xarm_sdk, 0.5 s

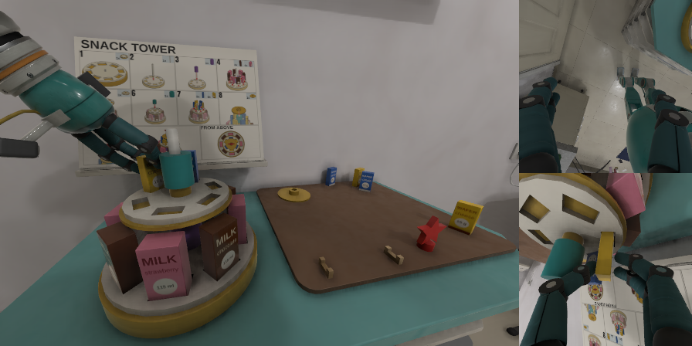R 531 -63 189, 24 -60 -76, 85 51 -13, 21, tips 0 -19 145, 12 20 147, -12 19 147. L 312 325 322, 0 0 -100, 0 -100 0, 126, tips 0 75 145, 12 -74 147, -12 -74 147. Base. Head -35 18. Camera 184 -53 264, 78 -54 -31, -57 -82 0
right.set_servo_cartesian([530.6, -63.2, 189.1, -170.1, 39.2, 127.5])
right.set_gripper_position(144)
right.move_thumb(0.0, -18.6, 145.3)
right.move_index(11.5, 20.5, 146.8)
right.move_middle(-11.5, 19.2, 146.8)
left.set_servo_cartesian([312.1, 325.2, 322.2, 179.9, -0.1, 0.1])
left.set_gripper_position(850)
left.move_thumb(0.0, 75.1, 145.4)
left.move_index(11.5, -74.1, 146.5)
left.move_middle(-11.5, -74.1, 146.5)
base.move(0.0, 0.0, 0.0)
head.move(-34.8, 18.0)

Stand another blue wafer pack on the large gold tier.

right.set_servo_cartesian([529.7, -73.2, 225.1, -170.5, 38.6, 128.3])
right.set_gripper_position(233)
right.move_thumb(0.0, -28.3, 145.3)
right.move_index(11.5, 27.7, 146.8)
right.move_middle(-11.5, 27.9, 146.9)
left.set_servo_cartesian([312.0, 325.3, 322.3, 179.9, -0.1, 0.1])
base.move(-0.1, 0.0, 0.0)
head.move(-34.7, 18.0)
